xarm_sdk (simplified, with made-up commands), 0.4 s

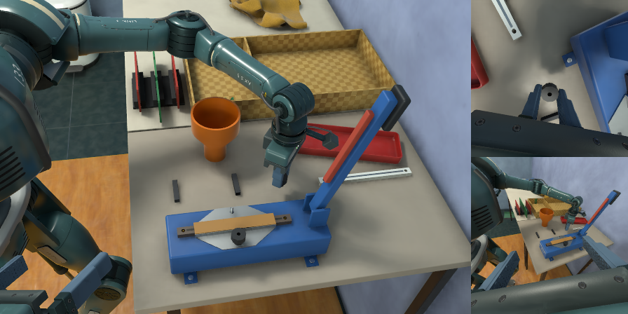R 301 -243 359, 20 90 -39, 93 -5 38, 110. L 558 192 61, 0 0 -100, -34 -94 0, 27. Base. Camera 517 -490 847, -6 67 -74, 99 13 4
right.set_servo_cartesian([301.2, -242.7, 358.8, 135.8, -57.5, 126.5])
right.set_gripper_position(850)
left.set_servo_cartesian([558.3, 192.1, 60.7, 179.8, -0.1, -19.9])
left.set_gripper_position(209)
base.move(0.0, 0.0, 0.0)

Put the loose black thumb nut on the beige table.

right.set_servo_cartesian([301.2, -242.8, 358.7, 135.8, -57.5, 126.5])
left.set_servo_cartesian([564.7, 199.5, 32.6, 180.1, -0.3, -45.1])
left.set_gripper_position(135)
